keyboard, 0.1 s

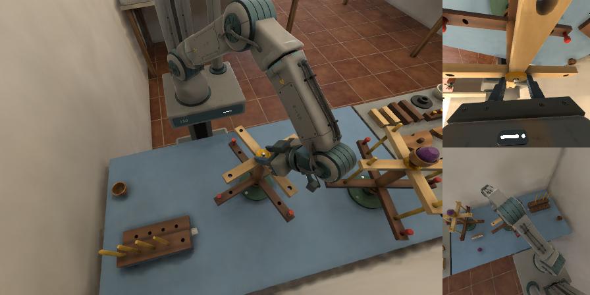R 108 539 313, -49 71 51, -72 0 -69, 45. Base. Camera 799, -4 84 54, 100 5 0

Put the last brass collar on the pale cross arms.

> z11
